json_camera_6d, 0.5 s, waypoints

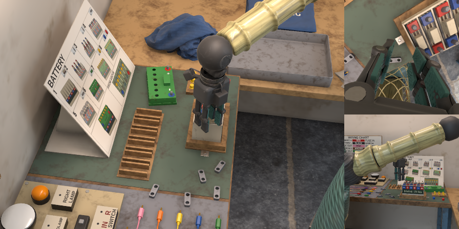R 100 13 1401, -1 70 71, 81 -41 42, 34. Camera 1133, 2 -71 -70
{"arm": {"position": [0.100, 0.013, 1.401], "rotation": [-0.585, -0.584, 0.562, 0.811, -0.409, 0.419], "gripper": 0.034}}

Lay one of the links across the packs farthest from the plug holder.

{"arm": {"position": [0.084, 0.136, 1.388], "rotation": [-0.174, -0.698, 0.695, 0.985, -0.111, 0.135], "gripper": 0.034}}
